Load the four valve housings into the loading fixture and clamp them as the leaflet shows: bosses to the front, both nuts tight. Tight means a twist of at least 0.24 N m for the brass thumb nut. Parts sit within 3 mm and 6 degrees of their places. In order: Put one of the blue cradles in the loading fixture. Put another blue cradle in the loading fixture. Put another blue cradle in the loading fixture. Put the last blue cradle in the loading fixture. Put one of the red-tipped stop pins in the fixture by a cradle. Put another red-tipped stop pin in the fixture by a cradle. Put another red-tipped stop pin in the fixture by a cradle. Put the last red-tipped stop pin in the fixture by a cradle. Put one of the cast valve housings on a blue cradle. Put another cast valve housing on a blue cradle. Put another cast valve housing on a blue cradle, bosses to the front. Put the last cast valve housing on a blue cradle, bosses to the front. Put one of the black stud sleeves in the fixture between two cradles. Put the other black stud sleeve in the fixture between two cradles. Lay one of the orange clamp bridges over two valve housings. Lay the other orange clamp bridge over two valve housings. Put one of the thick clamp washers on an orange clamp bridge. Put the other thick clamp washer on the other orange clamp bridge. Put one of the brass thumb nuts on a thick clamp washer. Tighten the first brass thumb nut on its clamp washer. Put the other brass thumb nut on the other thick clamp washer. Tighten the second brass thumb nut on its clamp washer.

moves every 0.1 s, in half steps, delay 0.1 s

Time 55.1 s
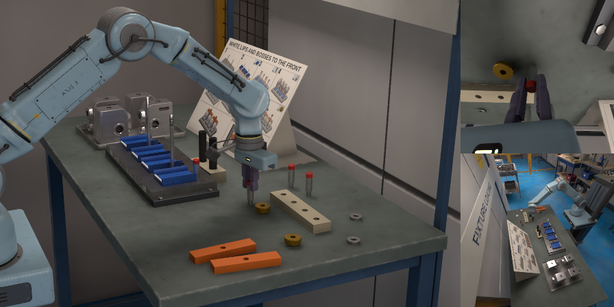C520 R510672660500600500436500577015e448576629

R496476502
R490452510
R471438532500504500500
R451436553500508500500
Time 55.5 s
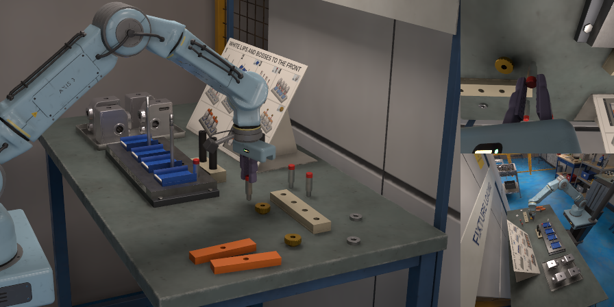C520 R506662665500600500437500578016e444572630

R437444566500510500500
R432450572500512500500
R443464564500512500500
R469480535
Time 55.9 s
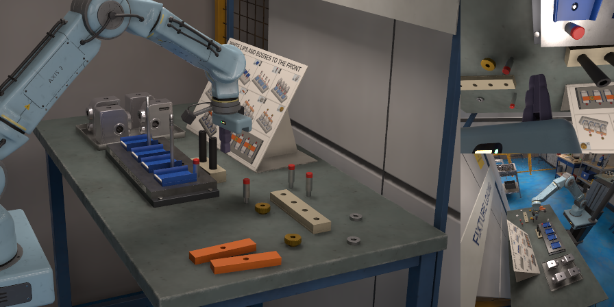C520 R494652678501600500443500582000e433565636

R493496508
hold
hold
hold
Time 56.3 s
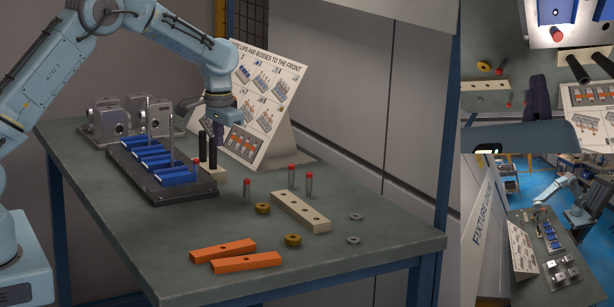C520 R493652679500600500444500583000e433565636

hold
R513508485500498500500
R529516468500496500528
R543526453500492500500
R548530449500488500500
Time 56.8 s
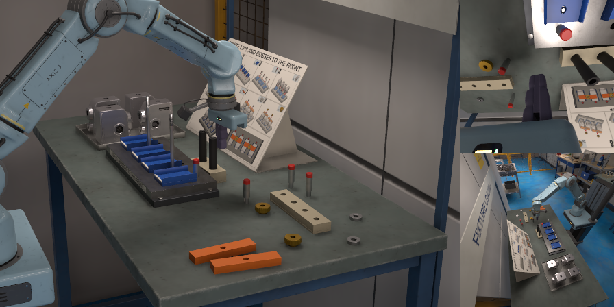C520 R499655673500600500441500581007e436567634

R545528450500490500500
R536522461500492500500
R525516473
R517512482500498500500
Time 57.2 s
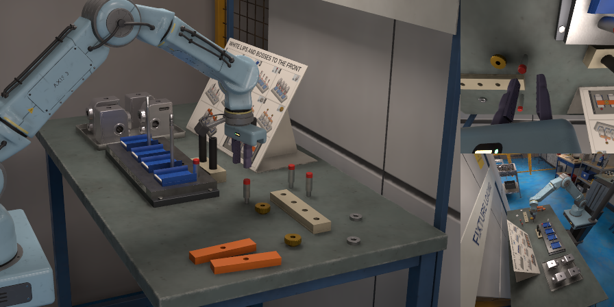C520 R506660664500600500436500577028e443570630

R508504491
hold
hold
R500516500
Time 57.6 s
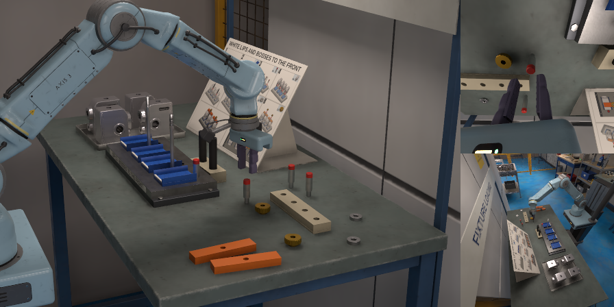C520 R508661663500600500436500577028e444571629

R502532501
R502540501
R501536498
R499528497
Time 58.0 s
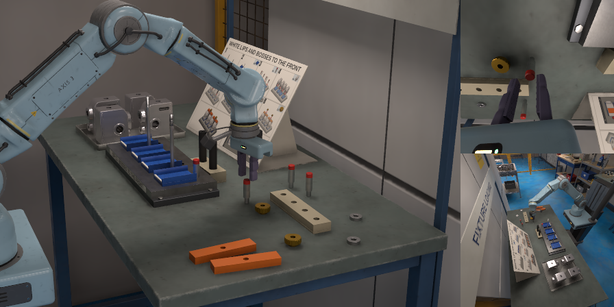C520 R508667663500600500436500577028e446574630

R500522500
R503514499
R504508498
hold
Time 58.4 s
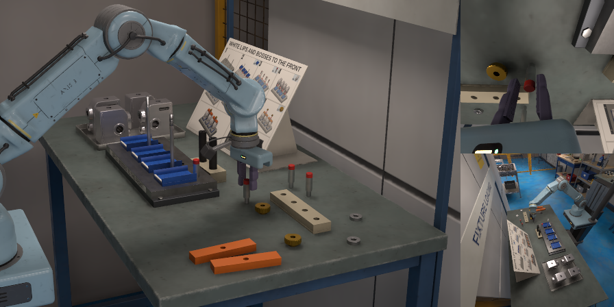C520 R508672662500600500436500577028e447575630

hold
R500500500500498500472
hold
hold
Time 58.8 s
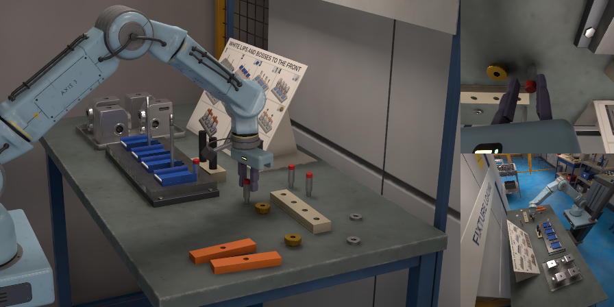C520 R508672662500600500435500576017e447575630

hold
hold
hold
hold
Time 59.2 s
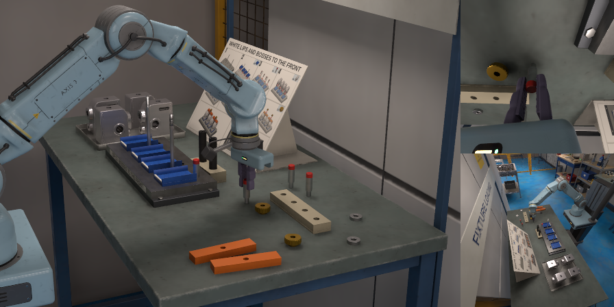C520 R508672662500600500435500576015e447575630

hold
R496476502
R490452510
R472438530
R453440549
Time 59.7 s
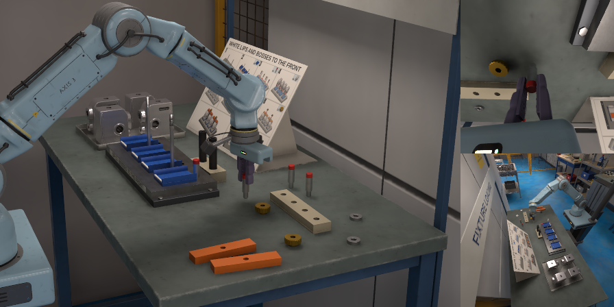C520 R507665664500600500436500577015e443571631

R440446565
R432452572
R430456575
R430458575
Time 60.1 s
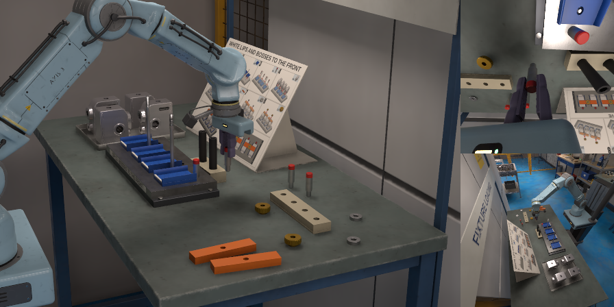C520 R492653680500600500435500576015e433565636

R430464575
R430478575
R433502573
R440528565
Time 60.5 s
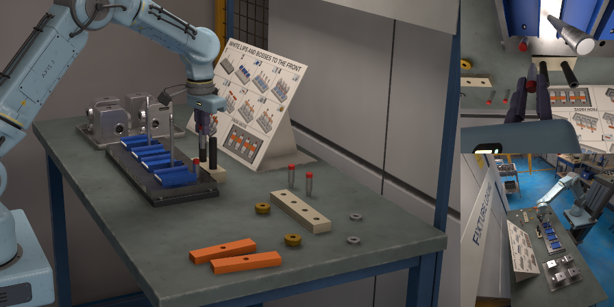C520 R477648696500600500436500576015e424563643

R453544549
R468546532
R480538519
R489524512
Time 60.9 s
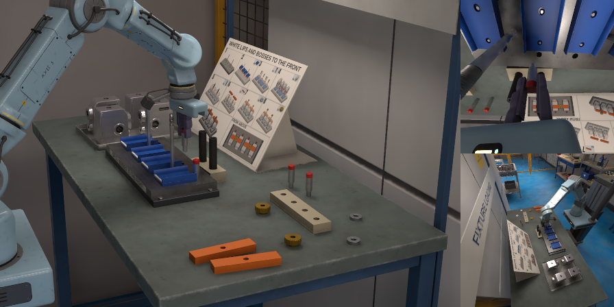C520 R469656704500600500435500576015e422567649

R494512506
hold
hold
hold
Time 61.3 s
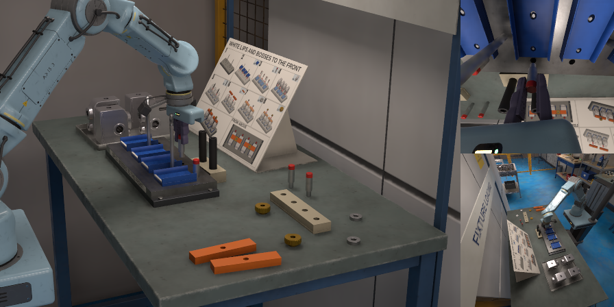C520 R468659705500600500435500576015e423567650

R500512500
R500524500
R500528500
R500522500
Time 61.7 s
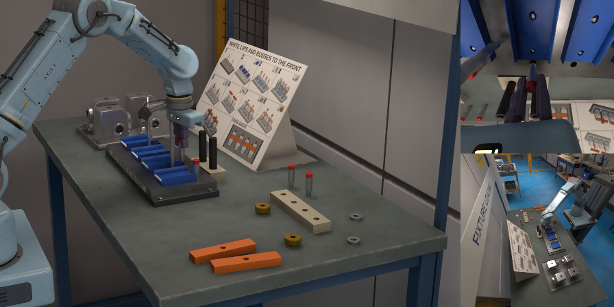C520 R468663705500600500435500576015e423569651

R500518500
R500516500
R500514500
R500510500
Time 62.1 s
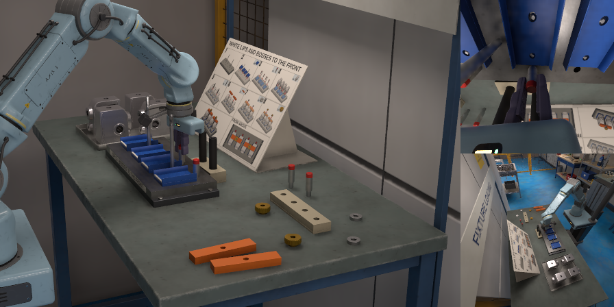C520 R468667705500600500435500576015e424570652

R500506500
hold
hold
R500502500499500502510
R500502500500500500507
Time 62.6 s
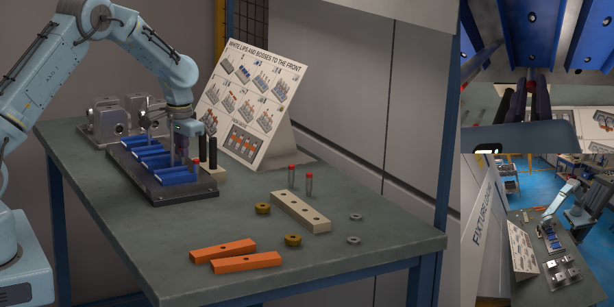C520 R468667705500600500435500576015e425571652

hold
hold
hold
hold
R499476502
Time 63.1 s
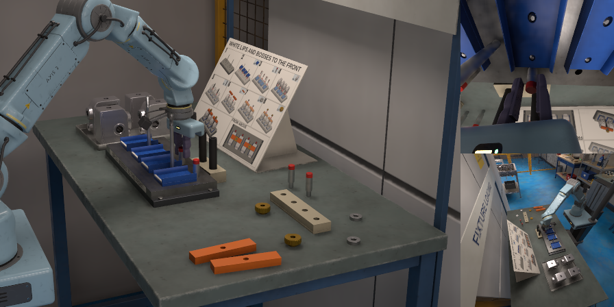C520 R468667705500600500435500576022e425571652

R498452503
R504434500
R518430496500500500506
R545432489502500497500
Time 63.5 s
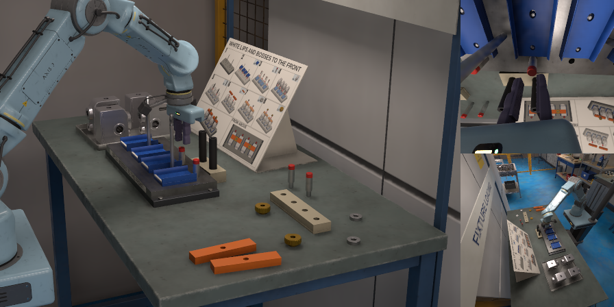C520 R471653705501600500435500576025e422566649

R570438482506500494500
R588456479508500491500
R596470477510500487500
R598490477512500486500
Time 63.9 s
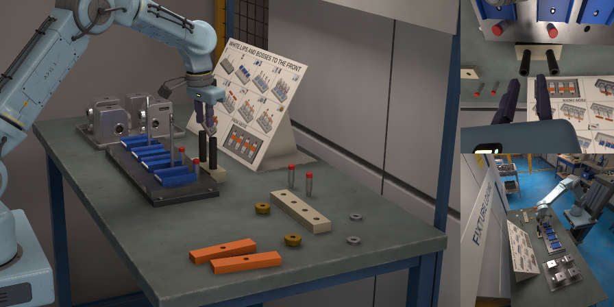C520 R487644701507600505435501576028e428567644

R601504477513500485500
R597522479513500485500
R597534479513500485500
R597540479513502485500
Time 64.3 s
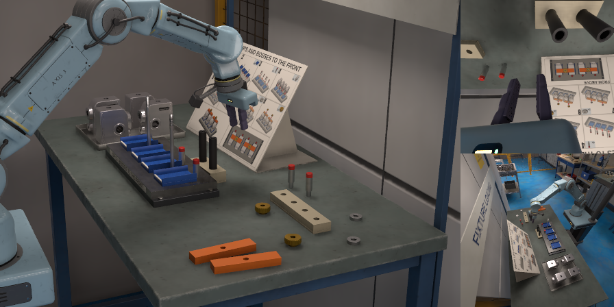C520 R511649695519597516435500576028e438572640

R592540479512502486500
R587538480510500487500
R584536481509500489500
R571530485508500491500
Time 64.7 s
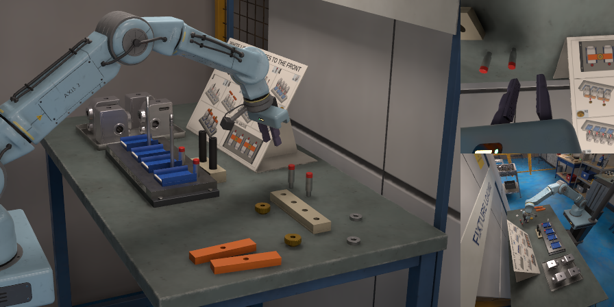C520 R528656691526594522436500577028e449582637

R556524486507500492500
R537518491
R524512495
hold
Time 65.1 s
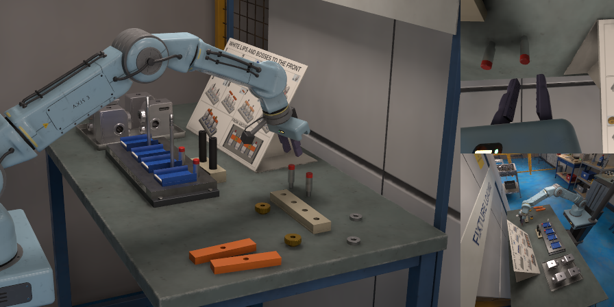C520 R537660689529592525436500577028e455589636

R503502499
hold
hold
R493510492501500498500
R486518485
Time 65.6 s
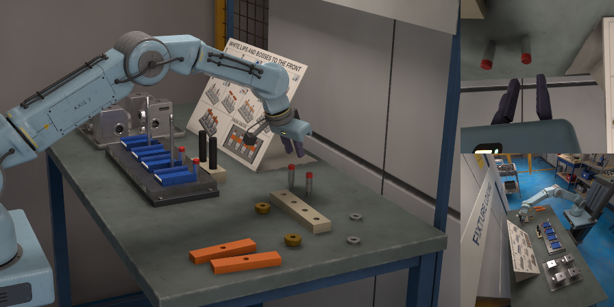C520 R537661688530592525436500577028e455589635

R488518489
R497518498
R500526500
R501532498
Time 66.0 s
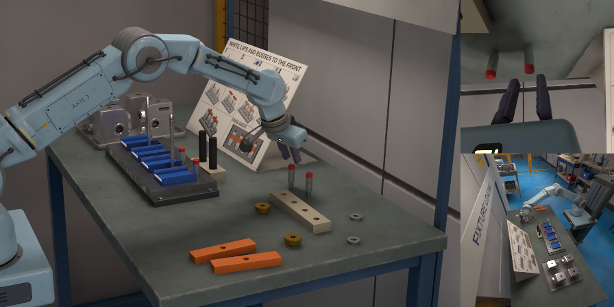C520 R535665687530592525436500577028e455588634

R500528500
R500524500
R501514498
R504508498
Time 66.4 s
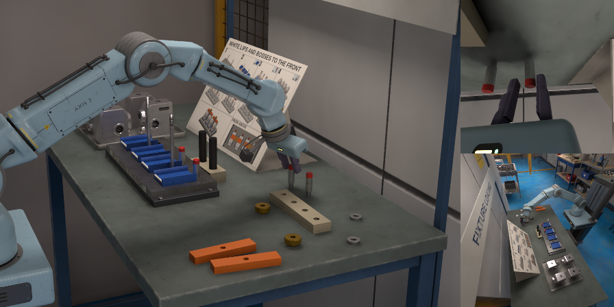C520 R535671687530592525436500577028e456591635

hold
hold
R501500498500500500472
hold
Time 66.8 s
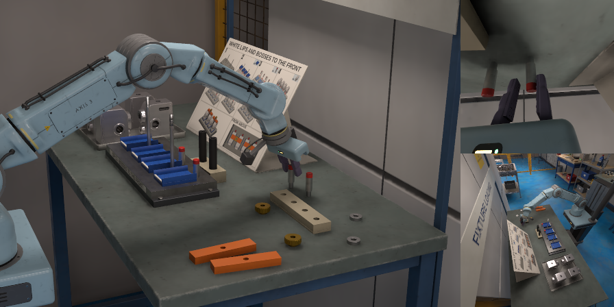C520 R536671687530592525436500577028e456591635

R500500500
hold
hold
hold
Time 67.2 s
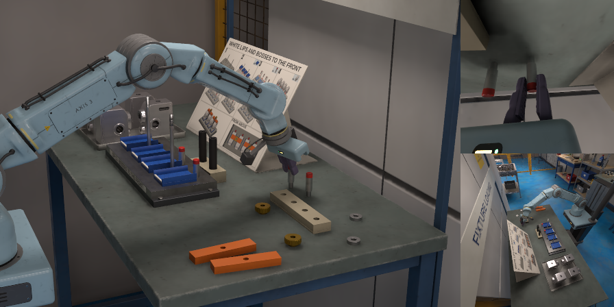C520 R536671686530592525436500577015e456591635

hold
hold
R496476502
R489452507
R465444529500498500500
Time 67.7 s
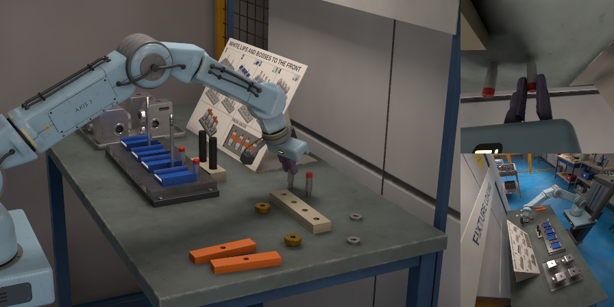C520 R535666687530592525436500577015e454588635

R440456549500496500500
R425466563500494500500
R418474568500492500500
R414480571499490502500
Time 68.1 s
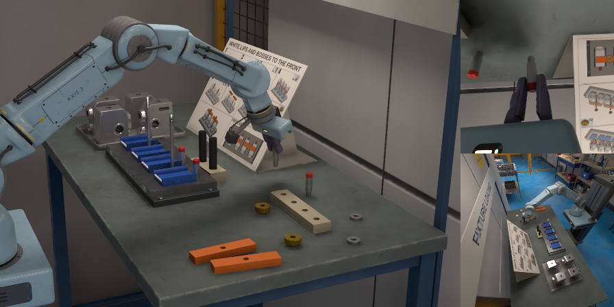C520 R522659698529592526433500574015e445580640

R414482566499490502500
R412480565500490500500
R410480566500490500500
R409482563500488500500
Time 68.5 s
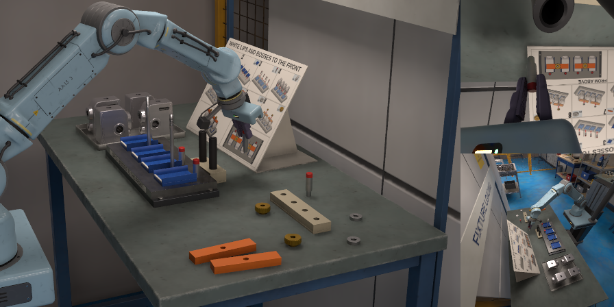C520 R503655712527592528428500569015e434574647

R408482560500488500500
R405490554500488500500
R401500545500488500500
R403514525500488500500
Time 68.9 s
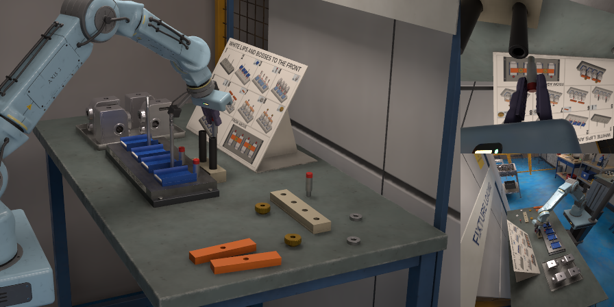C520 R483652725525592530422500562015e423569651

R408522503500490500500
R423522486499494502500
R439518477
R456514480
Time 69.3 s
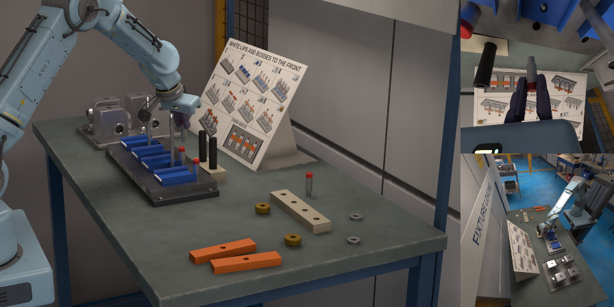C520 R465656725522592531418500558015e415564651

R471508486
R487502495
hold
hold
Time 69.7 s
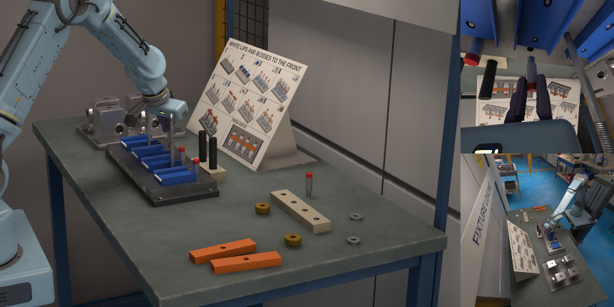C520 R459658722522592531418500558015e413562650

R500516500
R500530500
R500530500
R501522498
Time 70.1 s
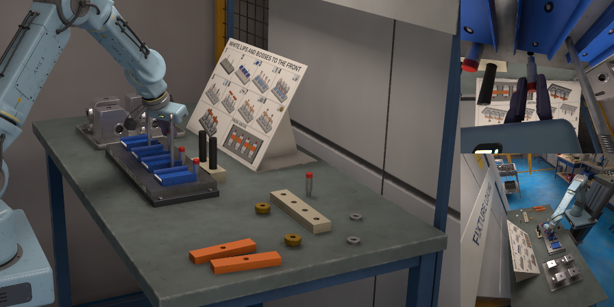C520 R459663723522592531418500557015e414564652

R501518498
R500518500
R500512500
R500508500
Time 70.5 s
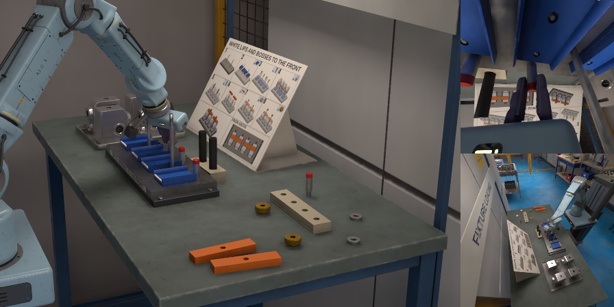C520 R459666722522592531418500558015e415566653

R500506500
hold
hold
R500502500500500500510
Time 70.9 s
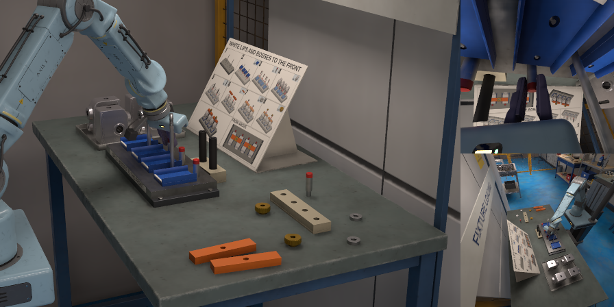C520 R459667722522592531418500558015e415566653

R500502500500500500507
hold
hold
hold
hold
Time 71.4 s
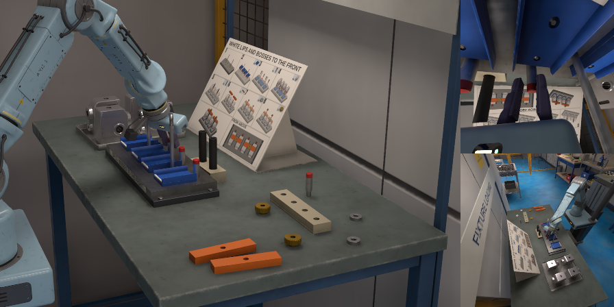C520 R459667722522592531418500558022e415566653

R497478501
R497454501
R506434497
R519428490500502500506
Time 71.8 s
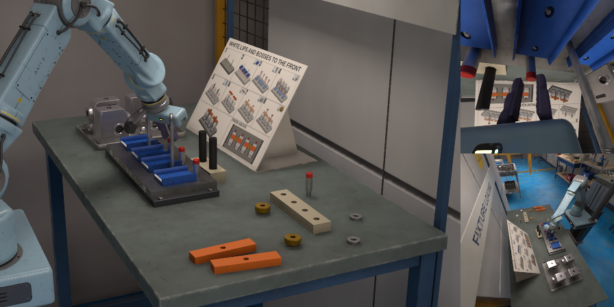C520 R460656722523592531418500558022e413562650

R543428476503508499500
R561434466503512499500
R574440459501516498500
R574446459501516498500
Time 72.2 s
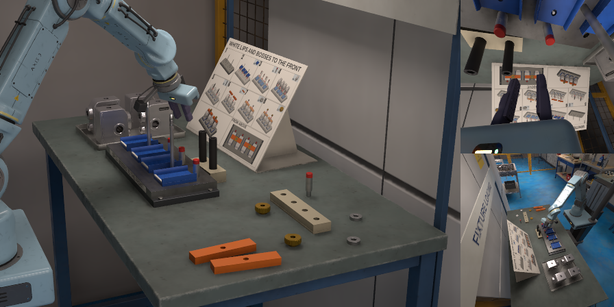C520 R472644716526592531423500564028e415558642

R578448457504518498500
R581454454504522498500
R583470455504526498500
R586490454503526495500
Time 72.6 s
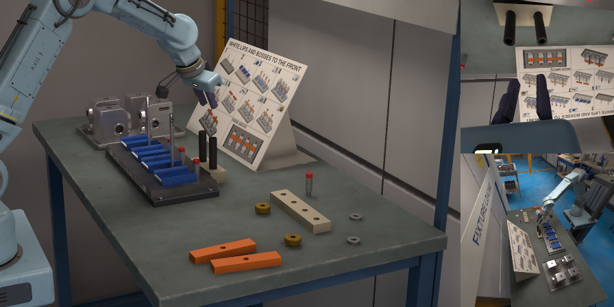C520 R489634706532590528435500576028e419557638

R587510453503526495500
R587524453503528495500
R584536453503528495500
R580542456503526495500
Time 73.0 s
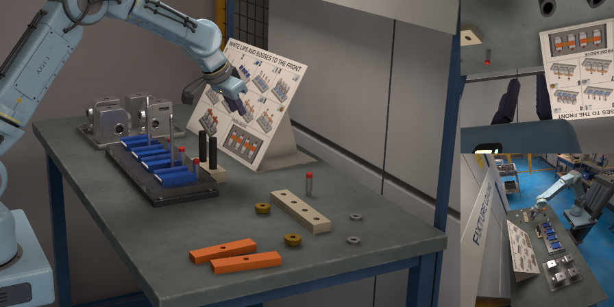C520 R508639696541588522451500587028e426562639

R581544454503524495500
R581546454502524497500
R580544456502524497500
R580544456500522496500
